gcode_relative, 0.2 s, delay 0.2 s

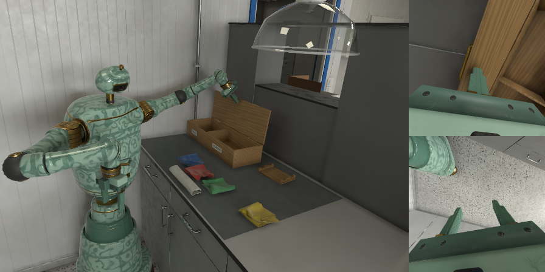R 424 -342 1040, -1 0 -100, 100 -1 -1, 68. L 415 778 1216, 45 42 -78, -31 -75 -58, 0. Base. Camera 1125 -976 1644, -44 83 -34, 87 49 5

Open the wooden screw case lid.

G4 P0
